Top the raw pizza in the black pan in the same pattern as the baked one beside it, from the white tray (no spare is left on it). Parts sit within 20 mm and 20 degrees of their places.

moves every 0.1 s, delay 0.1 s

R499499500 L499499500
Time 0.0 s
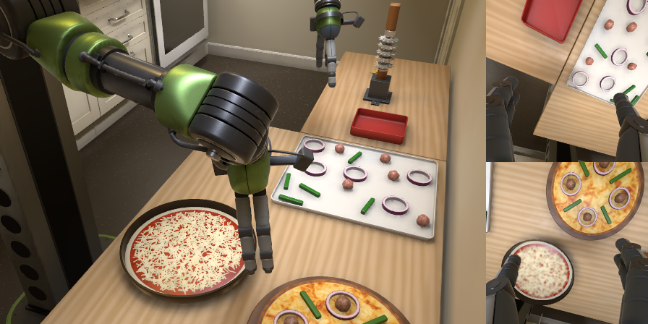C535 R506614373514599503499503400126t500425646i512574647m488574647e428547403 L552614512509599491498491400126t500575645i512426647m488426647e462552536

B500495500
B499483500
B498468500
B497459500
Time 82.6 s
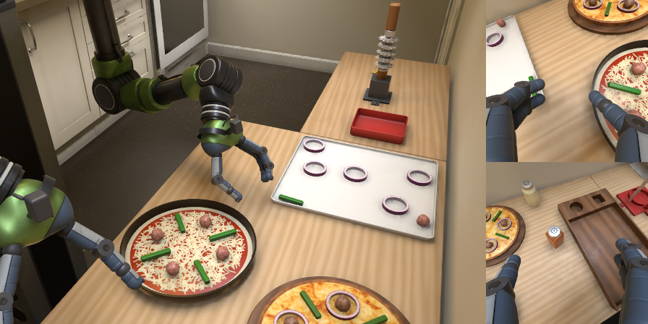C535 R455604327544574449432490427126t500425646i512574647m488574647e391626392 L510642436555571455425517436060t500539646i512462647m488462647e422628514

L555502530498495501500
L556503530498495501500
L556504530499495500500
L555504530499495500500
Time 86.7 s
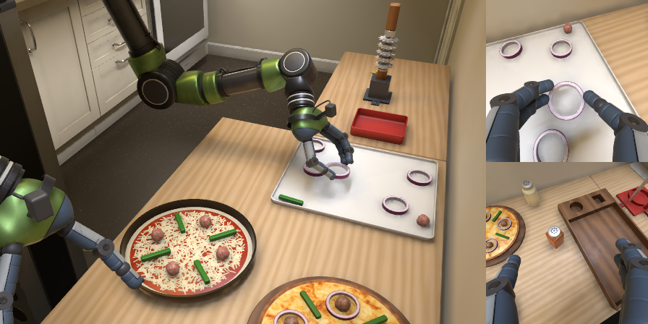C535 R455604327544574449432490427126t500425646i512574647m488574647e391626392 L548644451559570459434512426043t500531645i512474646m488468647e446623509

L448494461
L449495460
L449496460500501500500
L448497460
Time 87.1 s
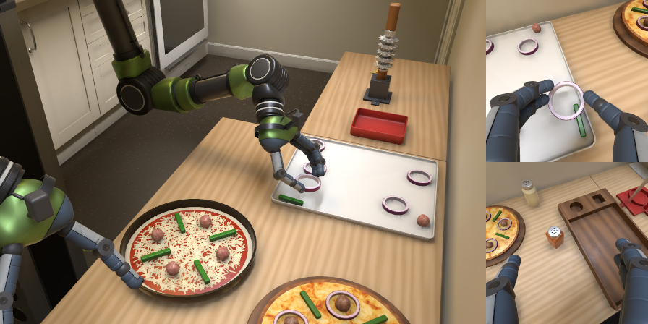C535 R455604327544574449432490427126t500425646i512574647m488574647e391626392 L530642436558570458433512427043t500531645i512474646m488468647e435626508

L448498460500502500500
L448499461
L448499461
L448500461499501500500
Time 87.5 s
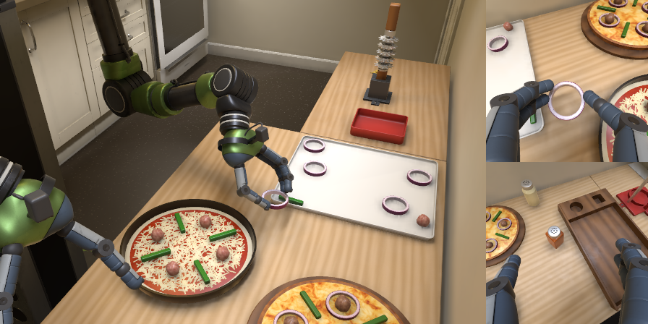C535 R455604327544574449432490427126t500425646i512574647m488574647e391626392 L512642422558570458432513428043t500531645i512474646m488468647e427628509

L448501460
L448502460499501500500
L448503461
L448504461500502500500
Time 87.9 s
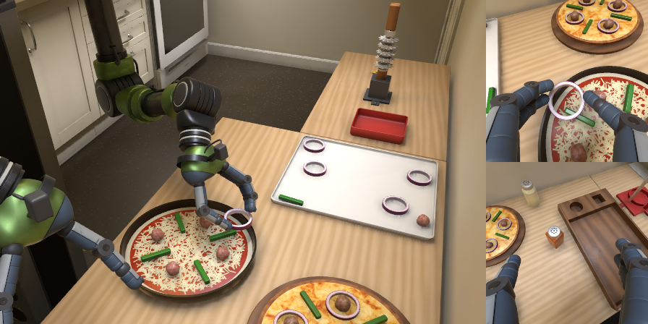C535 R455604327544574449432490427126t500425646i512574647m488574647e391626392 L491643406558569457432512428043t500531645i512474646m488468647e422628509

L449504461
L451504463
L454504466
L463504473
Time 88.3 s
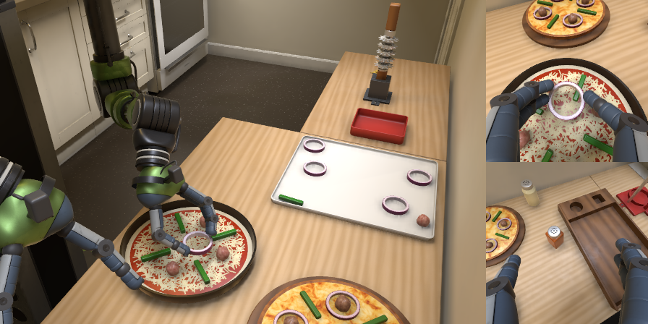C535 R455604327544574449432490427126t500425646i512574647m488574647e391626392 L474645392557570457431513429043t500531645i512474646m488468647e421628505

L473503480
L485502489
L493501496
hold
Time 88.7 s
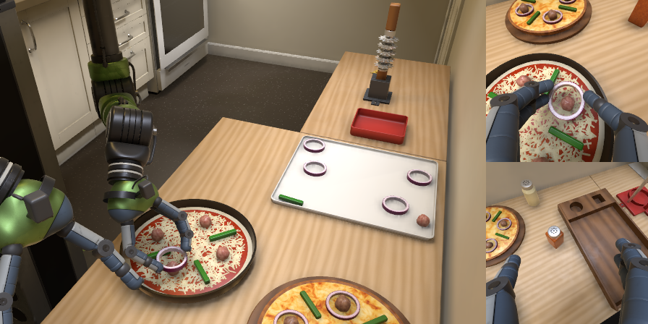C535 R455604327544574449432490427126t500425646i512574647m488574647e391626392 L469646388557570457431513429043t500531645i512474646m488468647e420628503

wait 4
L500499502
hold
hold
hold
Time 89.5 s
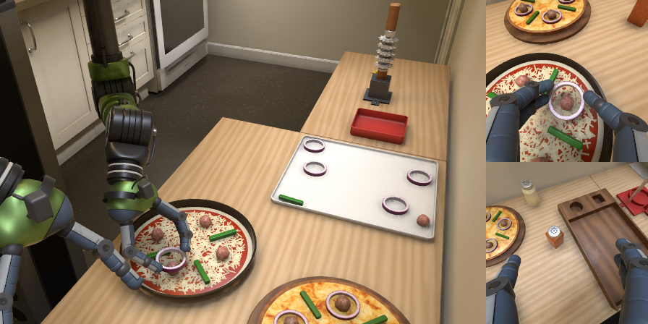C535 R455604327544574449432490427126t500425646i512574647m488574647e391626392 L469646388557570456430512429043t500531645i512474646m488468647e420628503

L500506502
L499513502
L499516502
L499515502
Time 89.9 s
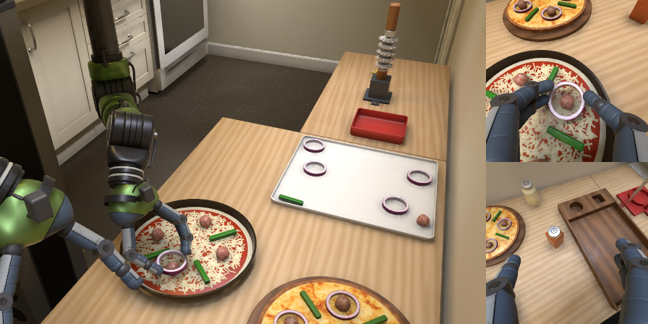C535 R455604327544574449432490427126t500425646i512574647m488574647e391626392 L469649389557570456430513429043t500531645i512474646m488468647e420628504

L499510501
L500507501t500497500m500505499
Lt500499500m500502500
L500500501t500501500i500499500m500499500
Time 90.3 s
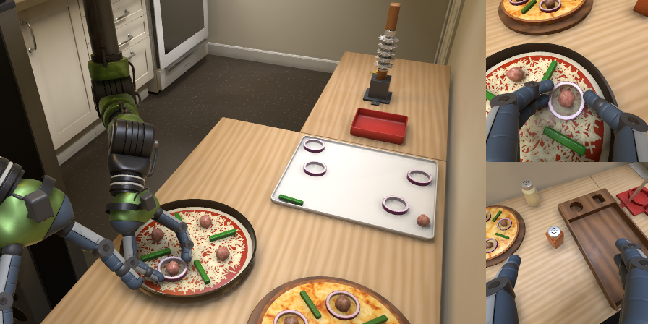C535 R455604327544574449432490427126t500425646i512574647m488574647e391626392 L469653389557570456430512429044t500532645i512474646m488468647e420628505

L499498501t500502500i500497500m500498500
L499495501t500503500i500496500m500497500
L499489501t500504500i500495500m500496500
L501483502t500504500i500493500
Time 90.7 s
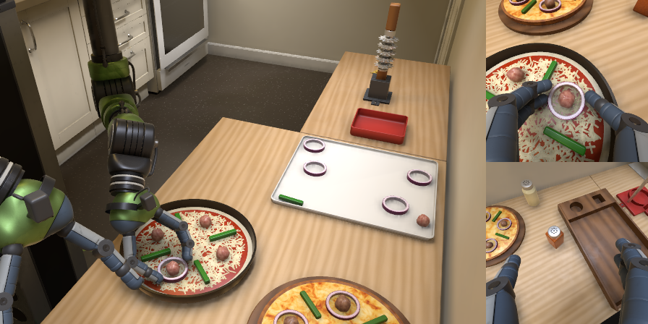C535 R455604327544574449432490427126t500425646i512574647m488574647e391626392 L469651389557570456430512429050t500534645i512470647m488465647e420628505

L511480506t500505500i500492500m500496500
L523480511i500493500
L538483517499499499500
L548487522
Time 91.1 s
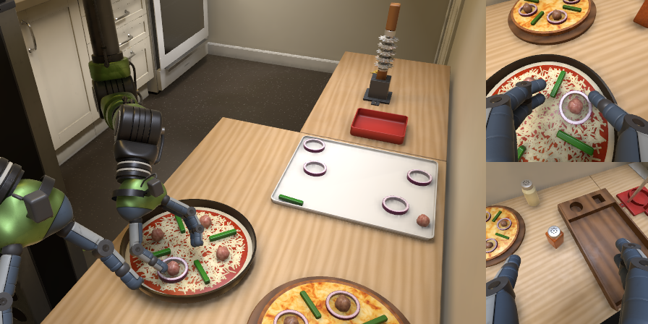C535 R455604327544574449432490427126t500425646i512574647m488574647e391626392 L476644392557569456431512429060t500539645i512462647m488462647e421628504

L554491525499498499500
L557493526
L558496526499498499500
L559497526
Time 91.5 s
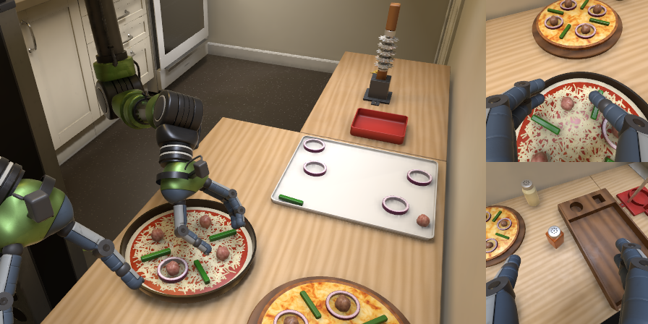C535 R455604327544574449432490427126t500425646i512574647m488574647e391626393 L499642401559568456432512428060t500539645i512462646m488461647e426627503

L559499527
L559499527500498499500
L559500527
L558501526500498499500
